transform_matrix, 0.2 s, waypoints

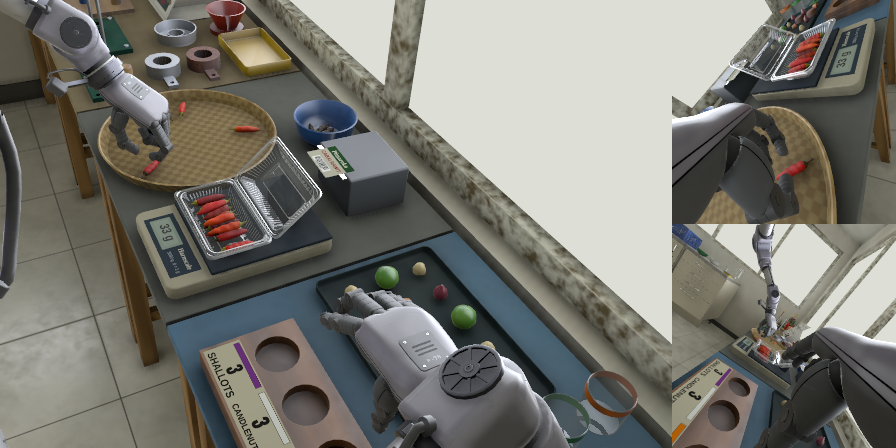R 351 -156 887, 0 50 -86, 0 86 50, 96, tips 15 -12 123, 26 105 124, 5 106 125, -16 106 122, -40 102 103. L 288 454 773, 0 0 -100, -74 67 0, 11, tips 15 -28 108, 22 -65 109, 5 -43 74, -11 -40 66, -27 -37 59. Base. Camera 108 -492 1432, 39 65 -65, 88 -47 6
right matrix: -1.000 0.000 -0.001 0.351 -0.001 0.864 0.503 -0.156 0.000 0.503 -0.864 0.887; gripper: 0.096; thumb: 0.015 -0.012 0.123; index: 0.026 0.105 0.124; middle: 0.005 0.106 0.125; ring: -0.016 0.106 0.122; little: -0.040 0.102 0.103
left matrix: -0.667 -0.745 -0.001 0.288 -0.745 0.667 -0.003 0.454 0.003 -0.001 -1.000 0.773; gripper: 0.011; thumb: 0.015 -0.028 0.108; index: 0.022 -0.065 0.109; middle: 0.005 -0.043 0.074; ring: -0.011 -0.040 0.066; little: -0.027 -0.037 0.059
base: 0.000 0.000 0.000

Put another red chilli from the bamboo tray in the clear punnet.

right matrix: -1.000 0.002 -0.002 0.351 0.001 0.865 0.501 -0.156 0.003 0.501 -0.865 0.886
left matrix: -0.666 -0.746 -0.001 0.286 -0.746 0.666 0.000 0.459 0.001 0.001 -1.000 0.769; index: 0.022 -0.064 0.110; middle: 0.005 -0.044 0.073; ring: -0.012 -0.040 0.064
